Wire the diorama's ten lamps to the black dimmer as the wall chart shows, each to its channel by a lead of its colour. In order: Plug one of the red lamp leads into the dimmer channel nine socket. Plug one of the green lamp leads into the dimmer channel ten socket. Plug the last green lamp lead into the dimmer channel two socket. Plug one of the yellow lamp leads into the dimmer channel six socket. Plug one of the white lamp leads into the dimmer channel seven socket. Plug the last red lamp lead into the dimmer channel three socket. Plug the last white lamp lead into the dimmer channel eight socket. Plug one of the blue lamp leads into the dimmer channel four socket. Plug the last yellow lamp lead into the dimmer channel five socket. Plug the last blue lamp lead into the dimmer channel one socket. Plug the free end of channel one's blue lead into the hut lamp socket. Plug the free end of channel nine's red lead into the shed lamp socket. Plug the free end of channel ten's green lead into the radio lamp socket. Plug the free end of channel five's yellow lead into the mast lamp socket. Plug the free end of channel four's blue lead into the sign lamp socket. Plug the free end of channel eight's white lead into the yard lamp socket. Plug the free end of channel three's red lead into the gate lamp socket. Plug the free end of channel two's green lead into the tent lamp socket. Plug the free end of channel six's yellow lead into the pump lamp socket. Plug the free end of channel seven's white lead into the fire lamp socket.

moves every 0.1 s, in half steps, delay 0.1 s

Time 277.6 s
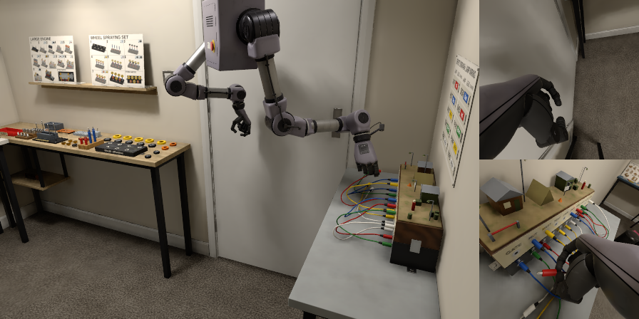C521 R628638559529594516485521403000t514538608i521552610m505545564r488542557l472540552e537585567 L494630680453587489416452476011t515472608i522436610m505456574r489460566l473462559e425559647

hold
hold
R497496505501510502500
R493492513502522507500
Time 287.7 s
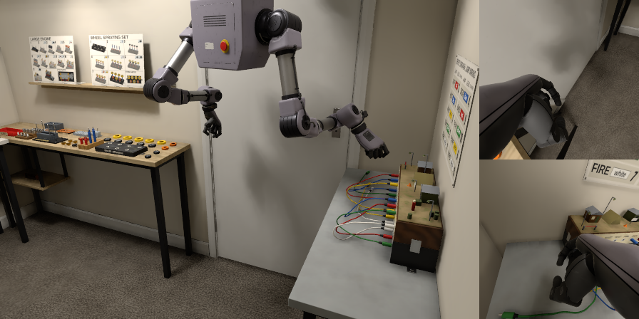C521 R642635595528591530555510417010t516529609i522564610m505544574r489540566l473538560e548585556 L459630671464587467437452439011t515472608i522436610m505456574r489460566l473462559e414559610

R496588575
R494582571
R495562553
R498532526
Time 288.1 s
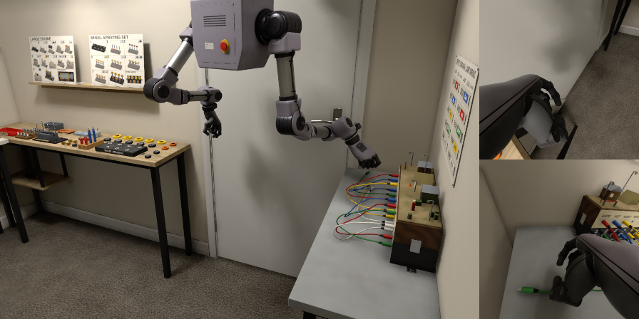C521 R641652610528591529555510417010t516529609i522564610m505544574r489540566l473538560e548587573 L459630672464588468437452439011t515472608i522436610m505456574r489460566l473462559e414559610

hold
hold
hold
hold
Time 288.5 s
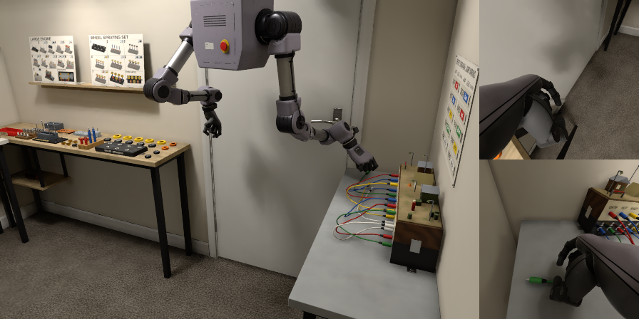C521 R641655612528591530555510417010t516529609i522564610m505544574r489540566l473538560e548587575 L459630671464588468437452439011t515472608i522436610m505456574r489460566l473462559e414559610

R500500500
R501500499
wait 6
R505514513500502500500
R510530525500504500500
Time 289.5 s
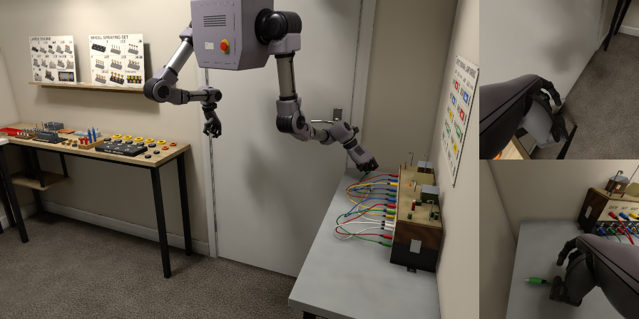C521 R641655612528591529555510417010t516529609i522564610m505544574r489540566l473538560e549587576 L459630671464587467437452439011t515472608i522436610m505456574r489460566l473462559e414559610

R511538532500506500500
R508538527500506500500
R504532517
R500524506
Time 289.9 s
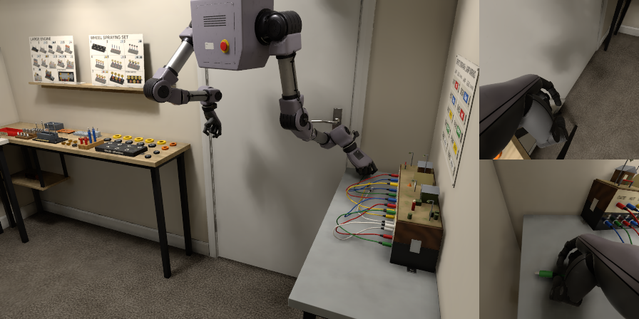C521 R643662618529591528552510415010t516529609i522564610m505544574r489540566l473538560e554586583 L459630672464588468437452439011t515472608i522436610m505456574r489460566l473462559e414559610

R500514500
hold
hold
R500506500t500503500i500497500
R500508500t500504500i500496500
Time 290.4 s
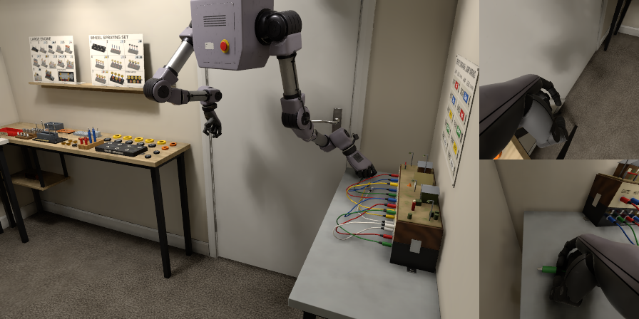C521 R644665618529591528552510415010t516529608i522563609m505544574r489540566l473538560e555585585 L459630671464588467437452439011t515472608i522436610m505456574r489460566l473462559e414559610

Ri500496501
Ri500496501
Rt499502501i499496501
Rt499503501i499496501
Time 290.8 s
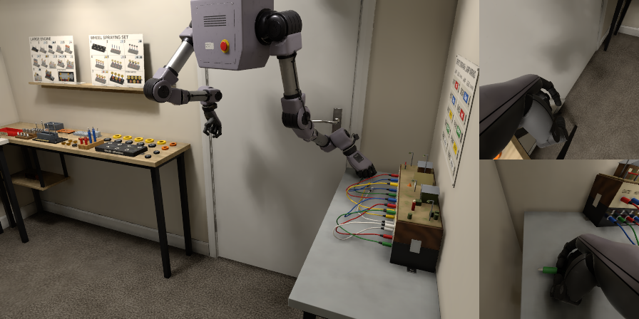C521 R644665618530591528552509415004t516532608i522558609m505544574r489540566l473538560e555585585 L459630671464588467437452439011t515472608i522436610m505456574r489460566l473462559e414559610

Ri499496501
Rt500503500i500496500
Rt500503500i500495500
Rt500501500i500499499
